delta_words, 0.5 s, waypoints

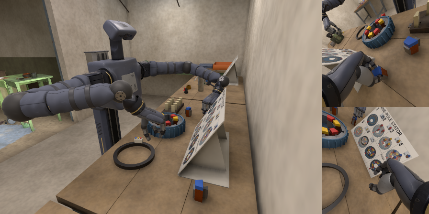R -36 339 568, 0 100 0, 95 0 31, 18, tips 15 24 125, 15 70 126, 6 43 74, -10 40 66, -21 39 60. L 277 438 999, -3 100 -3, 85 4 53, 12, tips 15 -27 124, 15 -64 125, 7 -44 74, -10 -41 65, -21 -39 59. Base. Camera 505, -1 36 93, 100 4 0

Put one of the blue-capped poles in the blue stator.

R right 0 tipaway 0 open 1t500500500i500500500m500500500r500500500l500500500 L left 3 up 63 near 1 close 12t502479494i503521493m500500495r500500494l501499495 B500500500
